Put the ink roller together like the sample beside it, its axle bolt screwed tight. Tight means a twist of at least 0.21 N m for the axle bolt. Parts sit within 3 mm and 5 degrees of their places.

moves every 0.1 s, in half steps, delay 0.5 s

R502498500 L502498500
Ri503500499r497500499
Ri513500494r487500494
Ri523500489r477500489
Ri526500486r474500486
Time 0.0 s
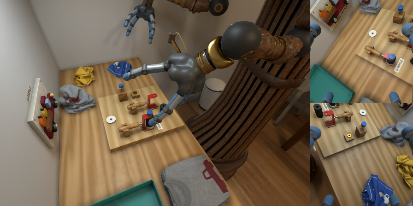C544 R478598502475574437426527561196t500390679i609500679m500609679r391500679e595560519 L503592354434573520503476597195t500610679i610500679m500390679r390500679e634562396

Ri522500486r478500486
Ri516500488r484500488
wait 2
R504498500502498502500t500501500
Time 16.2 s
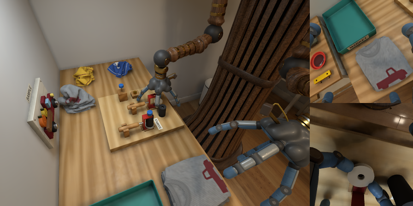C544 R509669423499600497485497401044t500467663i621500674m501531663r379500674e589592494 L562612302433573485454476586195t500610679i610500679m500390679r390500679e653592401

R502508502498500502500
R500508502
R500506502
R500506502
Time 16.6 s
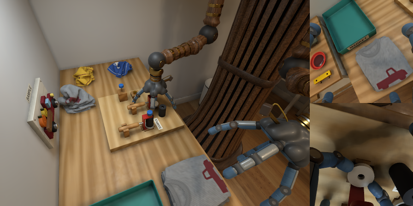C544 R504670419499600498486498401044t500467663i621500674m501531663r379500674e581592491 L561612302433573485454476586195t500610679i610500679m500390679r390500679e653592401

hold
hold
Rt500502499m500497499
R500502502t500501500i499500501m500499500
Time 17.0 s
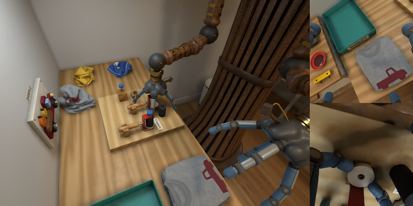C544 R504671419498600497486496401044t500467663i623500673m501531663r378500674e582592491 L562612302433573485454476586195t500610679i610500679m500390679r390500679e653592402

Rt500500501i499500500m500501500
Rt500499501i499500500
Rt500498503m500502500
R502500502500500498500i499500501
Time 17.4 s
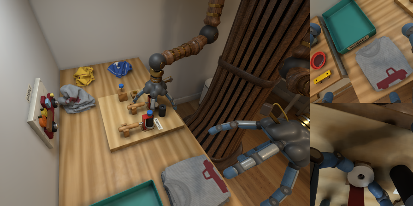C544 R504671419498600497486496401044t500467663i624500673m501531663r378500674e582592491 L562612302433573485454476586195t500610679i610500679m500390679r390500679e653592401

Rt500499502
R500502502t500499501
Rt500499500
R500500502
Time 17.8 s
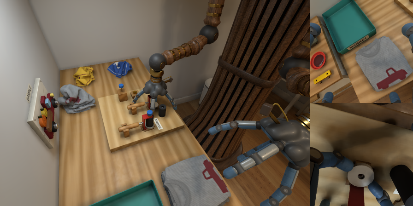C544 R504672419498600497486497401047t500466664i625499672m501533663r378500674e582592491 L562612302433573485454476586195t500610679i610500679m500390679r390500679e653592401

R500496502t500499498
R500486502
R502472502t500501499
R502456502t500500501i510500494m500502502r489500494
R502442502t500499502i515501490r483500489
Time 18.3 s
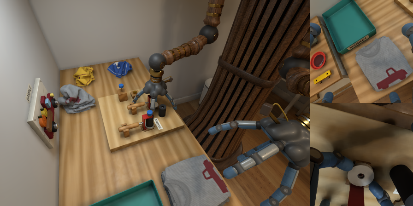C544 R504671419498600497486497401048t500466665i625499673m501534663r378500674e582592491 L562612302433573485454476586195t500610679i610500679m500390679r390500679e653592401

R500424502i517501488r481500488
R502408500i513501490r486500490
R506406494500498502500i508500493r491500493
R511416486502494506500i505500496
